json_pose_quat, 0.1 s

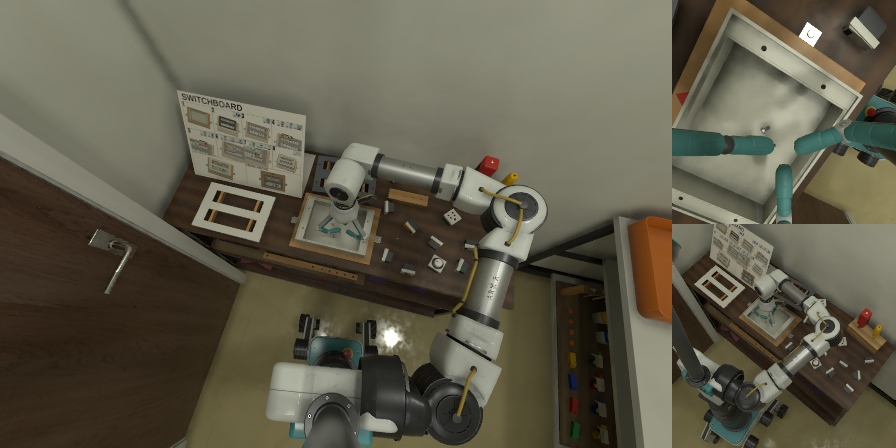R 474 4 75, -7 -2 -100, -99 13 6, 21, tips 0 -17 167, 14 9 167, -14 8 167. Base. Camera 163 0 953, 36 4 -93, 9 -100 0
{"arm": {"position": [0.474, 0.004, 0.075], "rotation": [0.033, 0.660, -0.750, -0.013], "gripper": 0.021, "thumb": [0.000, -0.017, 0.167], "index": [0.014, 0.009, 0.167], "middle": [-0.014, 0.008, 0.167]}, "base": [0.000, 0.000, 0.000]}

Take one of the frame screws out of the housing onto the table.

{"arm": {"position": [0.479, 0.009, 0.071], "rotation": [0.028, 0.617, -0.787, -0.007], "thumb": [0.000, -0.017, 0.168], "index": [0.015, 0.009, 0.167], "middle": [-0.015, 0.009, 0.167]}}
